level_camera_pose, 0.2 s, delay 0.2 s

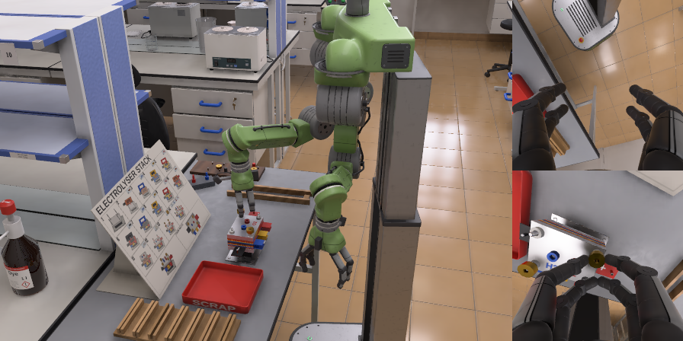R -67 953 1506, 7 100 1, -14 0 99, 20, tips 18 -19 147, 18 18 146, -18 6 143, -18 -7 143. L 154 946 1161, 0 100 0, 79 0 -62, 93, tips 18 54 147, 18 -54 147, -18 -55 146, -18 55 147. Base. Camera 1076, -2 48 88, 100 4 0
R483738626507600501486500599020t500500500i500500500m500500500r500500500 L538736540500600500579500438093t500500500i500500500m500500500r500500500 B500500500

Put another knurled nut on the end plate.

R481738628505600506434499575027t500497500i500504500m500504500r500496500 L539736540500600500579500438093i500499500m500499500r500501500
